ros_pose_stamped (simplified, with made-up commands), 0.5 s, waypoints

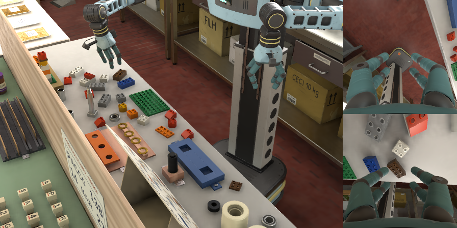R 479 -334 80, -21 5 -98, -23 -97 -1, 44, tips 19 -30 131, 19 30 131, -19 30 131, -19 -30 131. L 387 322 194, 0 0 -100, 64 -76 0, 44, tips 19 30 131, 19 -30 131, -19 -30 131, -19 30 131. Base. Camera 1448 927 899, -59 -57 -57, -68 73 -2
right_pose: {position: {x: 0.4794, y: -0.3336, z: 0.0798}, orientation: {x: -0.988, y: 0.113, z: 0.106, w: 0.015}}
right_gripper: {position: 0.0444}
right_thumb: {thumb_x: 0.0185, thumb_y: -0.0303, thumb_z: 0.1305}
right_index: {index_x: 0.0186, index_y: 0.0303, index_z: 0.1312}
right_middle: {middle_x: -0.0186, middle_y: 0.0299, middle_z: 0.1308}
right_ring: {ring_x: -0.0186, ring_y: -0.0299, ring_z: 0.1308}
left_pose: {position: {x: 0.3870, y: 0.3218, z: 0.1942}, orientation: {x: 0.939, y: 0.343, z: -0.002, w: 0.001}}
left_gripper: {position: 0.0444}
left_thumb: {thumb_x: 0.0186, thumb_y: 0.0304, thumb_z: 0.1312}
left_index: {index_x: 0.0186, index_y: -0.0301, index_z: 0.1313}
left_middle: {middle_x: -0.0186, middle_y: -0.0301, middle_z: 0.1313}
left_ring: {ring_x: -0.0186, ring_y: 0.0300, ring_z: 0.1313}
base: {forward: 0.0000, left: 0.0000, turn_left: 0.000}

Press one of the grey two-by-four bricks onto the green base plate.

right_pose: {position: {x: 0.4799, y: -0.3325, z: 0.0798}, orientation: {x: -0.988, y: 0.113, z: 0.106, w: 0.014}}
right_gripper: {position: 0.0450}
right_thumb: {thumb_x: 0.0185, thumb_y: -0.0305, thumb_z: 0.1305}
right_index: {index_x: 0.0186, index_y: 0.0308, index_z: 0.1312}
right_middle: {middle_x: -0.0186, middle_y: 0.0303, middle_z: 0.1308}
right_ring: {ring_x: -0.0186, ring_y: -0.0303, ring_z: 0.1308}
left_pose: {position: {x: 0.3876, y: 0.3231, z: 0.1936}, orientation: {x: 0.939, y: 0.343, z: -0.002, w: 0.001}}
left_thumb: {thumb_x: 0.0186, thumb_y: 0.0304, thumb_z: 0.1313}
left_index: {index_x: 0.0186, index_y: -0.0300, index_z: 0.1314}
left_middle: {middle_x: -0.0186, middle_y: -0.0299, middle_z: 0.1314}
left_ring: {ring_x: -0.0186, ring_y: 0.0299, ring_z: 0.1314}
base: {forward: 0.1077, left: 0.0926, turn_left: -0.167}
